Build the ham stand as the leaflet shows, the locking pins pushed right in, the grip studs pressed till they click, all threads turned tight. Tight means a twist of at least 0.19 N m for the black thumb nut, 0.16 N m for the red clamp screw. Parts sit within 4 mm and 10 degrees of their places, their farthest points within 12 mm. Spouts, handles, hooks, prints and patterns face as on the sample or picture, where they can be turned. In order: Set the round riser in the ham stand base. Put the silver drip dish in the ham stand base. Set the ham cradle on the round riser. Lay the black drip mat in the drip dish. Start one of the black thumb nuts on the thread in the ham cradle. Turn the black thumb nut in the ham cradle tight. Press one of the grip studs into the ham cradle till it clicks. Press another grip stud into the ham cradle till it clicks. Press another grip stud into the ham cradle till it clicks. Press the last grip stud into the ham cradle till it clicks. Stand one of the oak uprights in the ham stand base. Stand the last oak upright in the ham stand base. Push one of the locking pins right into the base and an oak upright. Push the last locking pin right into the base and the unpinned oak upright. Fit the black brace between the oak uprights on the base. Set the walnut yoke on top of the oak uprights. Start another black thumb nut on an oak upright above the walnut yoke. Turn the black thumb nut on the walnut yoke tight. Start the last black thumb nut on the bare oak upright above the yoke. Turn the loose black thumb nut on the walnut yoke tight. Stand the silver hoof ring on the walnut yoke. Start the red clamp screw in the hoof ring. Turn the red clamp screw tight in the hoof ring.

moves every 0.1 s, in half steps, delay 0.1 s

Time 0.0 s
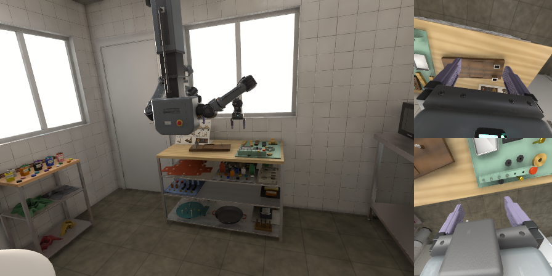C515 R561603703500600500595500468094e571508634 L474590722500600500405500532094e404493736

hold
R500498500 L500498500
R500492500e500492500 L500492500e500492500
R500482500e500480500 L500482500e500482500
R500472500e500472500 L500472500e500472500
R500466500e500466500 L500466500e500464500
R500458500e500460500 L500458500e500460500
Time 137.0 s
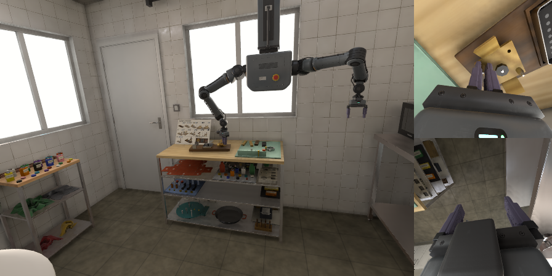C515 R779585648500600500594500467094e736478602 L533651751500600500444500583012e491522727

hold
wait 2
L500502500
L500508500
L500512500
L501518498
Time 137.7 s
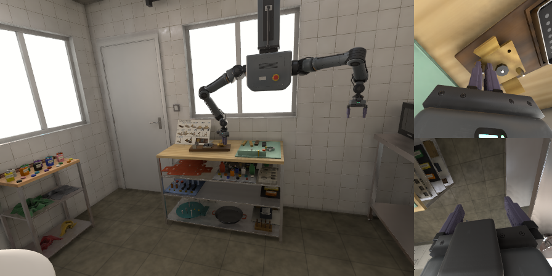C515 R779585648500600500594500467094e736478602 L533651751500600500444500583012e491523727

L501522498
L501526498
hold
L499524498
L502502499
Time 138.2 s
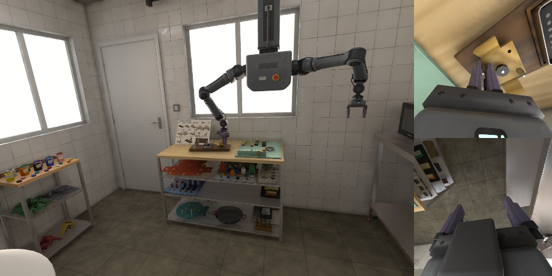C515 R779586649500600500594500467094e736478602 L533652751500600501444499583012e491523726

hold
hold
L500502500
hold
hold
L500500500
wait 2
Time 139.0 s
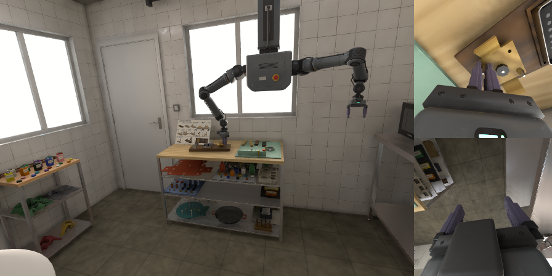C515 R779585648500600500594500467094e736478602 L533652751500600500443500583012e491523726

hold
L500500500500500500511
hold
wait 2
L500496500
L500484500
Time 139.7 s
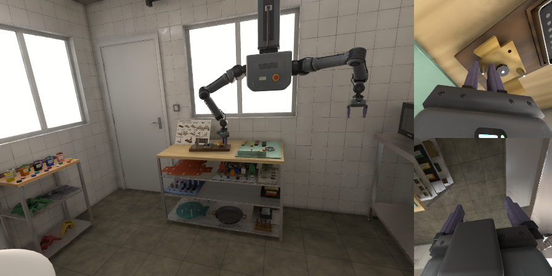C515 R779585648500600500594500467094e736478602 L533652751500600500443500582023e491523726

L500474500
L498472499
L501476498
hold
hold
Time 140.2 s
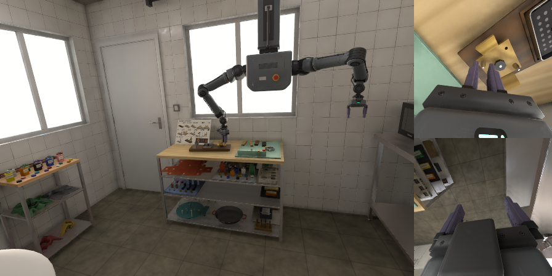C515 R779585648500600500594500467094e736478602 L533646751500600500443500582023e489518728

L500500500498500499478
L500500500
L500500500500500500500
hold
hold
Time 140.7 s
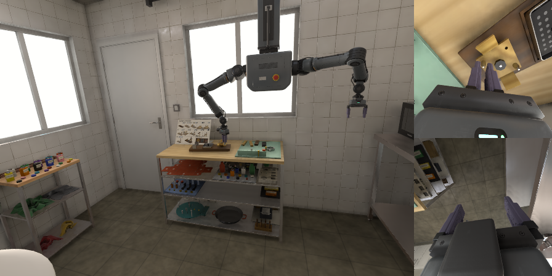C515 R779585648500600500594500467094e736478602 L533646751500600500443500582007e489518728

hold
hold
L499508498
L499516496
L500522492
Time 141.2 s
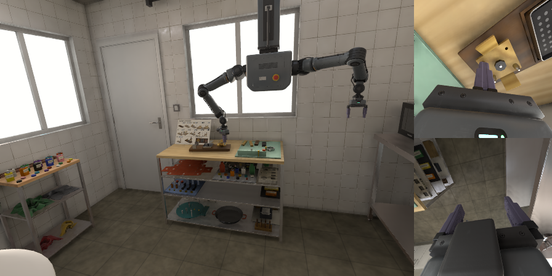C515 R779585649500600500594500467094e736478602 L533646751500600500443500582000e489518728

L501530490498500501500
L499530489
hold
hold
L499512489
L501494488
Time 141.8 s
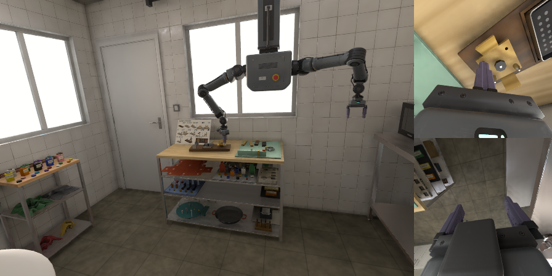C515 R779586649500600500594500467094e736478602 L533646751500600500444500583000e490518728

L507478483498498499500
L515466483500498500523
L531474471500498500500
L550488451500498500500
L567496437500496500500
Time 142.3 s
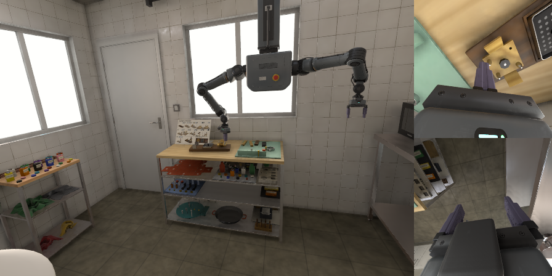C515 R779585649500600500594500467094e736478602 L537641746500600499443500582000e488515729

L572498433500494500500
L573498429
L573498429500496500500
L573498431
L573500429500496500500
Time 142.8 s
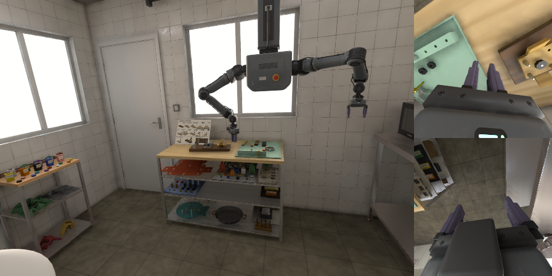C515 R779585648500600500594500467094e736478602 L556640728500600499439500579023e491525720

L573498429501494498500
L575498429502494499500
L573498431502496501500
L572500433500496500500e542554491
L564502441
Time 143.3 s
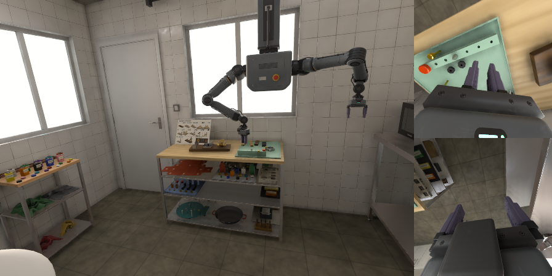C515 R779585648500600500594500467094e736478602 L576640708500600500436500577023e499538710

L552506452502496501500
L534514468
L517518484
L503512495
hold
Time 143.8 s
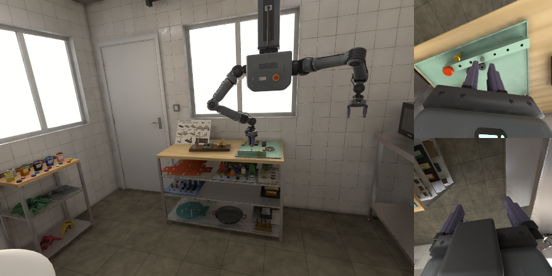C515 R779585648500600500594500467094e736478602 L588642697499600500434499575023e509549711

L500502500
hold
L500502500
L500510500
L500522500
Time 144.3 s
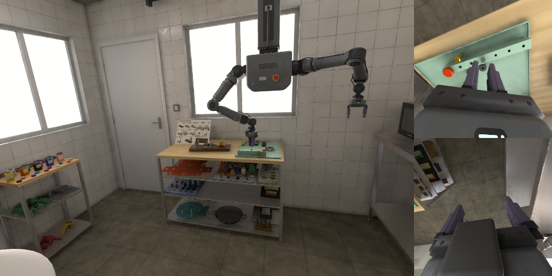C515 R779585648500600500594500467094e736478602 L588643696500600500434500575023e509549710

L500534500
L500540500499500498500
L500536500
L498526499
L500512500
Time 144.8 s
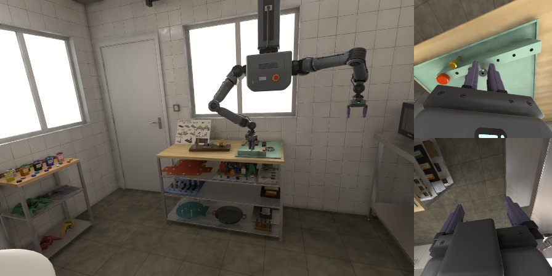C515 R779585648500600500594500467094e736478602 L588651696500600500434501575023e511551707

hold
hold
L500500500500500500477
hold
hold
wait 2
